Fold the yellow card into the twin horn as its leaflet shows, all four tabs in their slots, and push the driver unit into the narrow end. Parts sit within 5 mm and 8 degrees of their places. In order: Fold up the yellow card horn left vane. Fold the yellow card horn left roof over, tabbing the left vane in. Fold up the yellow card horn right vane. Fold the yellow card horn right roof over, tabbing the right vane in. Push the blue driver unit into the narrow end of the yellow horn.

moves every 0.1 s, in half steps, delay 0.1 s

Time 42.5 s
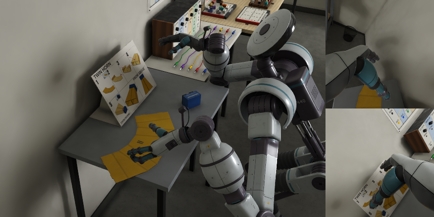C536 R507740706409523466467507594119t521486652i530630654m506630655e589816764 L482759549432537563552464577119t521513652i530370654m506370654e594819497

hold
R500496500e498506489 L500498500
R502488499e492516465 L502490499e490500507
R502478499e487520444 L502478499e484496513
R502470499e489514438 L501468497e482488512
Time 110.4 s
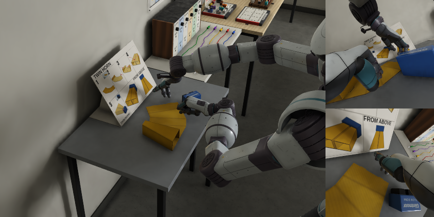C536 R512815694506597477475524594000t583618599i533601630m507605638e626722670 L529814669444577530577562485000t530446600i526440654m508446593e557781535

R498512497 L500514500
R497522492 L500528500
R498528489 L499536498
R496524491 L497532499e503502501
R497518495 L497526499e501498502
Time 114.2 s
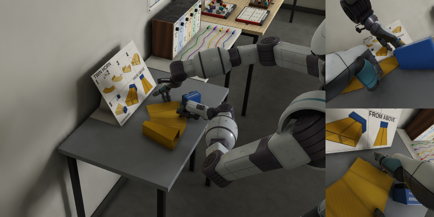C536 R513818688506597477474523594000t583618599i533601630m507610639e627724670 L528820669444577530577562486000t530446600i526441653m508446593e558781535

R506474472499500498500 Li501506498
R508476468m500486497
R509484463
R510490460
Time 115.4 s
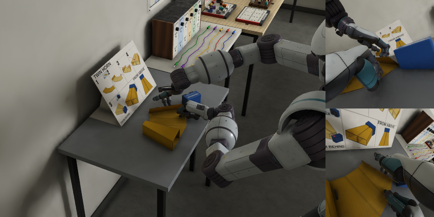C536 R512813669504599487474514596000t583618599i533601630m507604639e626722670 L528820669444577530577562486000t530446600i526441653m508446593e558782535

R485532467
R485534474
R487532480m501498500 Li501504498
R494526487
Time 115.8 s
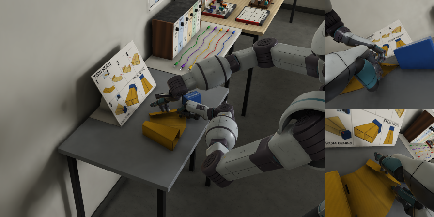C536 R509818662504599487474513596000t583618599i533601630m506607638e622726667 L528820669444577530577562486000t530446600i526441653m508446593e558782535

R500518496m501498499 Li500503499
Rm500498499
R500508500 Li500502499
Li500503499
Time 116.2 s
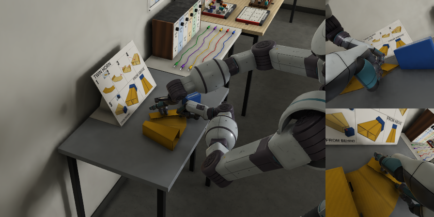C536 R508821660504599487474513596000t583618599i533601630m507606637e621728665 L528820669444577530577562486000t530446600i526441653m508446593e558781535

hold
hold
R501510502
R503514501m500499501e500498500
hold
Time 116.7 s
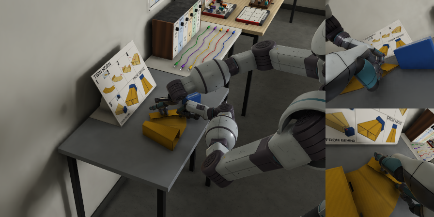C536 R508821660503599487474513596000t583618599i533601630m507605636e621728665 L528820669444577530577562486000t530446600i526441654m508446593e558781535

R502510499m499499502
R503500505
R503486512m499499503
R510472527m499500502
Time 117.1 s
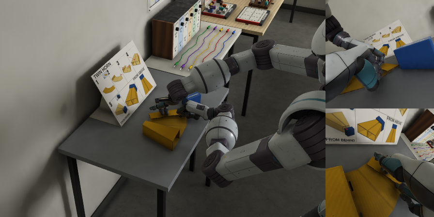C536 R509821660504599488473513596000t583618599i533601630m507604637e621727666 L528820669444577531577562486000t530446600i526440654m508446593e558781535

R513464539
R518470550
R518478553m500501500e525478520 L496512500
R514488555 L492498503
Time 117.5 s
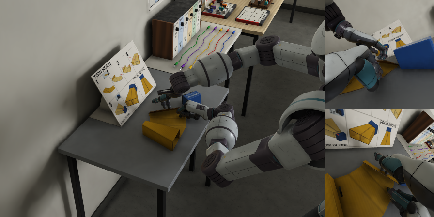C536 R512814668504599487474513596000t583618599i533601630m506604639e626724669 L528820669444577531577562486000t530446600i526440654m508446593e558781535

R508496549m501501499 L489480498
R501518538494510499500 L497468473
R494532523492518498500 L509466444i500501500
R491544508492524498500 L520494425i500499500e478520433
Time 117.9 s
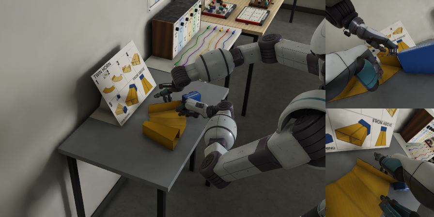C536 R513815677503599484478516596000t583618599i533601630m507605638e629722671 L528815666444577530577562485000t530446600i526441653m508446593e556781533

R492542503492526498500 L518520424e485522436
R492534503490526499500 L513540451e499518458
R493524504492522498500 L507542481i500499500e509512485
R497514502496514500500 L503530501
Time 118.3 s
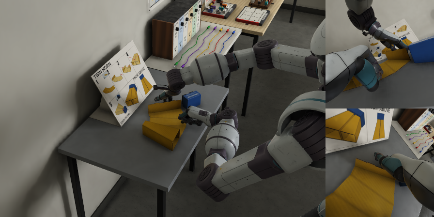C536 R512822678501597477495523597000t583618599i533601630m507605638e624727667 L530819654444577531577562485000t530446600i526441653m508446593e553785521

hold
Li500499501
hold
Li500501500
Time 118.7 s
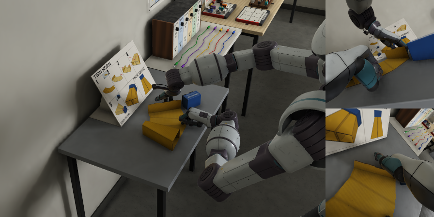C536 R511822678500597477499523597000t583618599i533601630m507605637e622728666 L531820654444577530577562486000t530446600i526438654m508446593e554786521

R501508497m499500501
R500506493 L499512503i500506498
R502506489 Li500503499
R501506487m500500502
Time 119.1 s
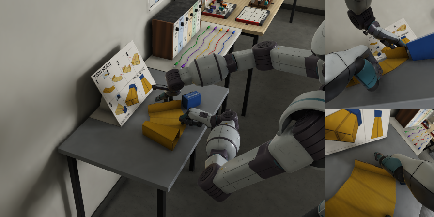C536 R511822677500597477499523597000t583618599i533601630m506605637e622728666 L531820654444577530577562486000t530445600i525437655m508446593e554786521

R502506489 Li500504499
R502506489
R502508489 Li501505498
R502508492 Li501506498
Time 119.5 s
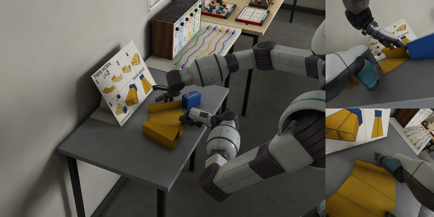C536 R512822675500597477499523597000t583618599i533601630m507608638e623728666 L531820654444577530577562486000t530445600i525437654m508446593e554786521

Rm500496501
Rm500495501
Rm499494500 Li501505498
Li501506498
R500502493m499493500
R501496490m499493500 Li501505498
R502488489m499492500 Li501506498
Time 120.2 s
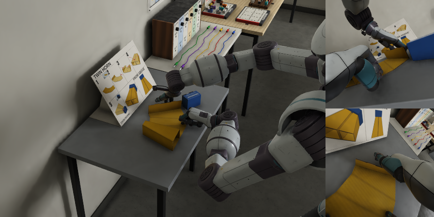C536 R512822675500597477499523597000t583618599i533601630m507609638e623728666 L531820654444577530577562486000t530446600i526439654m508446593e554786521

R502480489m499490499e502484506
R500472486m499489498
R500466481m499488498 L499514503i501506498
R499464472m500488497
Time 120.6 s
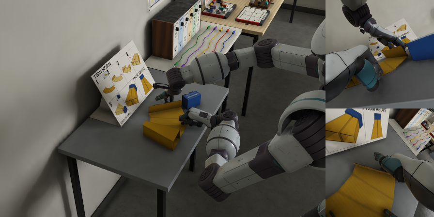C536 R512817674500597477498523597000t583618599i533601630m507609639e624725667 L531820654443577530577562486000t530446600i526440654m508446593e554786521

R499462465m500487497
R499468458m499486497
R499474455m499487498
R499484455
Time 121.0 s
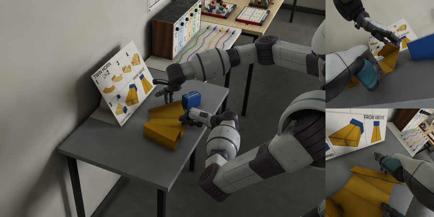C536 R512809669500597478498522597000t583618599i533601630m507605636e624722668 L531820654443577530577562486000t530446600i526440654m508446593e554786521

R499492458e492494498
R500498467m499498502e492494498
R500500474m499501503
R501502483m499504503
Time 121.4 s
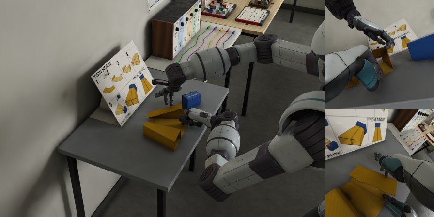C536 R511805661500597477499523597000t583618599i533601630m507596634e623721668 L531820654444577530577562486000t530446600i526440654m508446593e554786521

R501506490m500505503
R500508496m500506503
R501508497497500499500m500507503
Rm500507503
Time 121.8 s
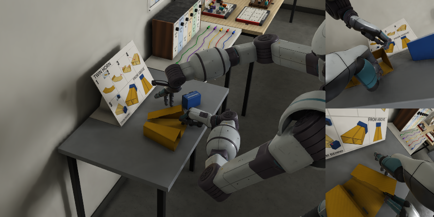C536 R511804659500597477499523597000t583618599i533601630m507599636e622721668 L531820654444577530577562486000t530446600i526440654m508446593e554786521

R500510500m500507503
Li501506498
Rm500504503
Rm500503503
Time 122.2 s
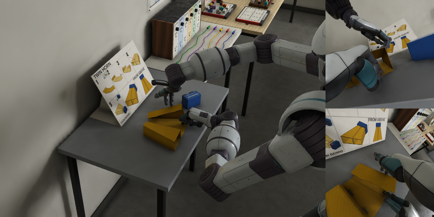C536 R511803659500597477499523597000t583618599i533601630m507605637e622720668 L531820654444577530577562486000t530446600i526440654m508446593e554786521

Rm500503503
R502514506497498499500
R502516518497496499500
R502522532m500502503
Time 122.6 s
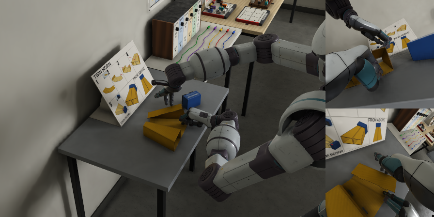C536 R511803659501597477499523597000t583618599i533601630m507606637e622720668 L531820654444577530577562486000t530446600i526440654m508446593e554786521

R502528544
R500536548m500500502
R499540546m500498502 Li501507497
R497538540m500496501
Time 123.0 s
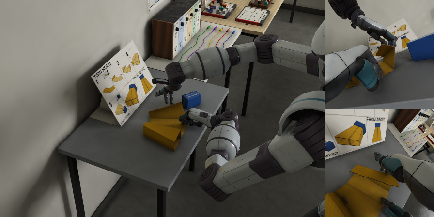C536 R512806666502597477497523597000t583618599i533601630m507609639e623721668 L531820654444577530577562486000t530446600i526440654m508446593e554786521

R498536534m500496500
R491534520501504502500m500497499e490510492 L496504505i501506498
R479536501506512501500m500499498e471512481 L493488504i501505498
R470534486510518501500e456516469 L490456499i501506498
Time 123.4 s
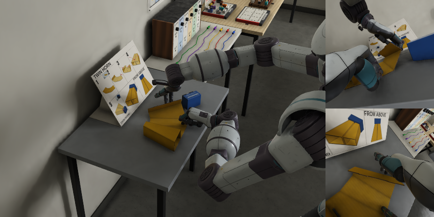C536 R512813673501597476497524597000t583618599i533601630m507606640e623724667 L531820654443577530577562486000t530445600i526440653m508446593e554786521

R471536481512522500500e451520461 L490422488
R474530481512522500500 L487410465500498500500i499497501
R480526484512522500500 L485424440i500497501
R487520492509516499500 L479448420500498500500e461496432
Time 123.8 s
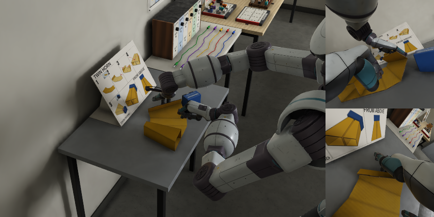C536 R505820671498598483512517598000t583618599i533601630m507605638e614728661 L528807652444577530577562486000t530446600i526442653m508446593e549783519

L474470408500498500500i500499500e459496419
L470488403e465496409
L473500399e473498403
L474512400500498500500i500499500e477498403
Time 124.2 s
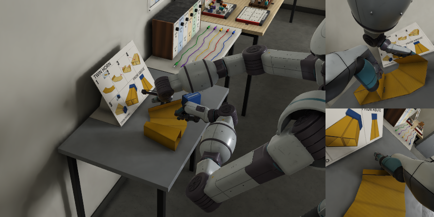C536 R503822670498599487519513597000t583618599i533601630m507605638e610729657 L524799637444577530577562487000t530446600i526441654m508446593e541783503

L473524403e484498405
L479534428498498501500e495502429
L489542464e505506463
L498536494e507506493
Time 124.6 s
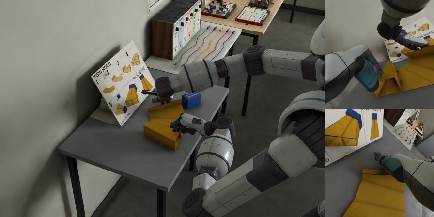C536 R503822670498599487519513597000t583618599i533601630m507605638e610729657 L518802616443577529577562487000t530446600i526441653m508446593e537782484

hold
R500504500
Li499499500
hold
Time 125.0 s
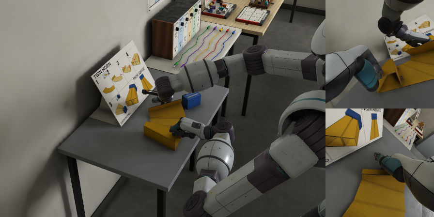C536 R504822670498599487519513597000t583618599i533601630m507605638e610729657 L518805615443577529577562487000t530446600i526440654m508446593e538783483

hold
hold
R500502496 L498514501
R498504489 L497516499
R496506486500498500500
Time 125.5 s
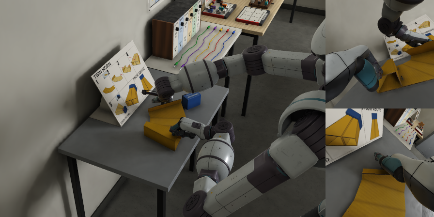C536 R504822670498599487519513597000t583618599i533601630m507605638e610729657 L518805615443577529577562487000t530446600i526439654m508446593e538783483

R496504486
R496492486
R496480483
R497466481
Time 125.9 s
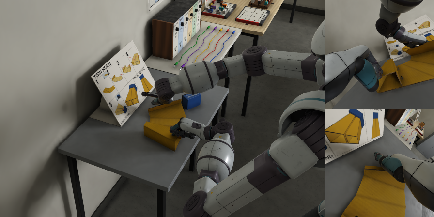C536 R503822667498599487518513597000t583618599i533601630m507605638e609730657 L518806615443576529577563488000t530446600i526439654m508446593e538783483

R498458475
R498452468e499474510
R498454461i500499500e495474508
R497460454e494480502
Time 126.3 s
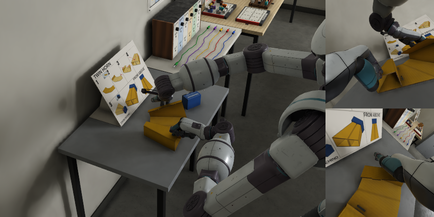C536 R503815663497599487518513597000t583618599i533601630m507605638e610727658 L518806615443576529577563488000t530446600i526439654m508446593e538783483

R496468450e492488498
R496476450m500499499e490492495
R497484452
R498492456m500496499
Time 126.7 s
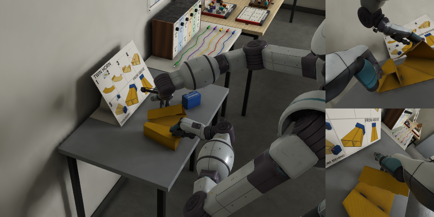C536 R503807652497599487518513598000t583618599i533600630m507608638e608723659 L518806615443576529577563488000t530446600i526439654m508446593e538783483

R498498463
R498502478m499496499
R498504489m499496500
Li500501500
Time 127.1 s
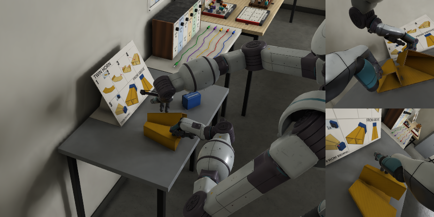C536 R503805645497599487518513598000t583618599i533600630m507606637e607724657 L518806615443576529577563488000t530446600i526439654m508446593e538783483

Rm500497500
Li500502499
Li500503498
Rm500498501 Li501504498
